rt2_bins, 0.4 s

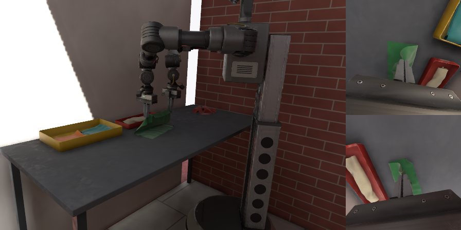R 432 -65 119, 5 2 -100, -90 44 -4, 2. L 525 130 118, 2 -5 -100, 90 -43 4, 1. Base. Camera 178 1352 448, 16 -96 -25, -98 -17 4

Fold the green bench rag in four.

0 109 124 178 129 135 120 255 116 122 179 132 132 120 255 128 128 128
